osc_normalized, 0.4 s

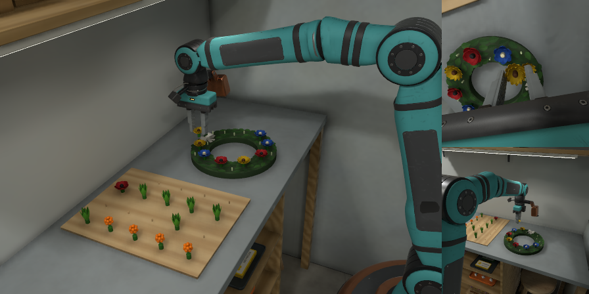R 764 89 117, 0 1 -100, 99 14 0, 31. Camera 36 915 692, 53 -68 -51, -80 -60 -4

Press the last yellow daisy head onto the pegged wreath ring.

[-0.113, -0.568, -0.036, 0.001, -0.009, -0.056, 0.44]
